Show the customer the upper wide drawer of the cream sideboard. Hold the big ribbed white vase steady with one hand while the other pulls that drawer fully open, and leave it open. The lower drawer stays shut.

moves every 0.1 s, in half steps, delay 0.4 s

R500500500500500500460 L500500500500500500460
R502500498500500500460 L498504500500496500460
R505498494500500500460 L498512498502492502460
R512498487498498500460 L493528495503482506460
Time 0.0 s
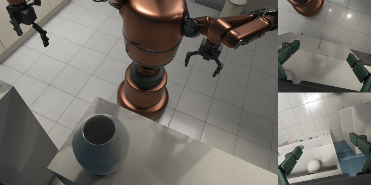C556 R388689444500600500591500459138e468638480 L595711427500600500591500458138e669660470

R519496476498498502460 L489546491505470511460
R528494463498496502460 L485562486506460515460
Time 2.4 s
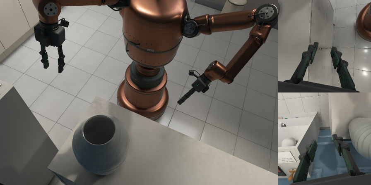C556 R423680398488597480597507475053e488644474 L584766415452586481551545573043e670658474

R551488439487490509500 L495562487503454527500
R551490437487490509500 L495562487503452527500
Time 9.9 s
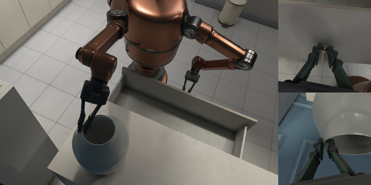C556 R460696336470575441594532492010e487669462 L608823462465553423414515549021e678730468

hold
hold
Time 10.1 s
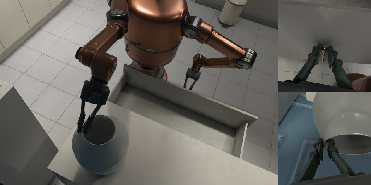C556 R460696336470575441594532492010e487669462 L610823468465554423414515549021e679731471

hold
L506502519
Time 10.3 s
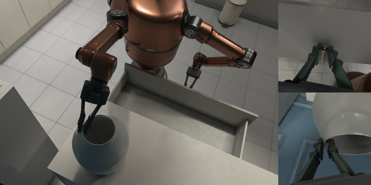C556 R460696336470575441594532492010e487669462 L612823471465554423414515549021e680731473

L512502532
L519502546e502510514
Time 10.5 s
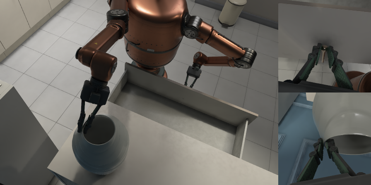C556 R460696336470575441594532492010e487669462 L612823471465554423414515549021e680731473

L522502555
R498498504 L517500544
L508498519
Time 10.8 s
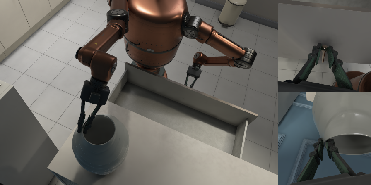C556 R460696336470575441594532492010e487669462 L612823471465554423414515549021e680731473

R500498502
hold
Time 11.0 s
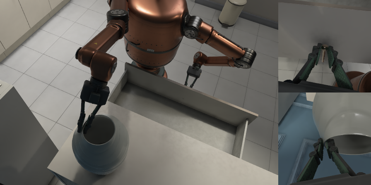C556 R460696336470575441594532492010e487669462 L613823473465553423414515549017e680732474

hold
R498498502500500500500
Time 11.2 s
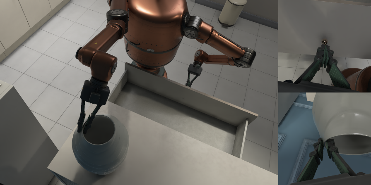C556 R460696336469575441594532491010e487669462 L615823478465554424414515550000e680733476

hold
hold
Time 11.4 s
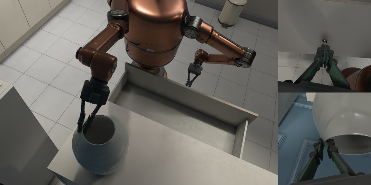C556 R460696336469575441594532491010e488669462 L615823479465554424414515550000e680733476

hold
hold
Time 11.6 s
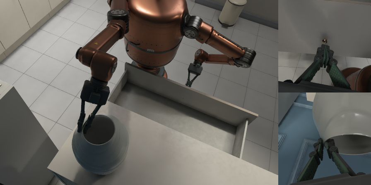C556 R460696336469575441594532491010e488669462 L615823479465554424414515550000e680733476

R498498502500500498526 L500500500500500500526
hold
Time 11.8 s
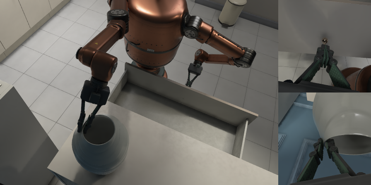C556 R460696336469575441594533492010e487669462 L615823479465554424414515550000e680733476

hold
hold
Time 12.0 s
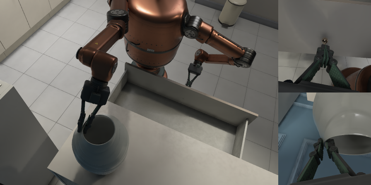C556 R460696336469575441594533492010e487669462 L615823479465554424414515550000e680733476

hold
hold
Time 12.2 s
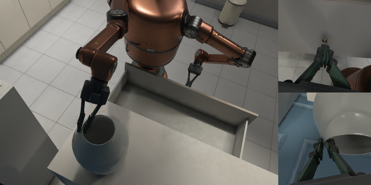C556 R459696336469575441594533491015e487669462 L615823479465554424414515550000e680733476

R500500502 L498498502
hold
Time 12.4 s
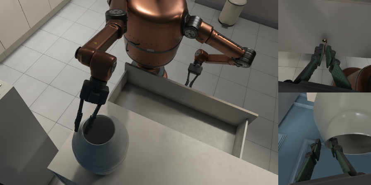C556 R459696336469575441594532491031e485669462 L615823479465554424414515550014e680733476

R503490506500500500520 L501496506500500500520
R510466519 L506492515
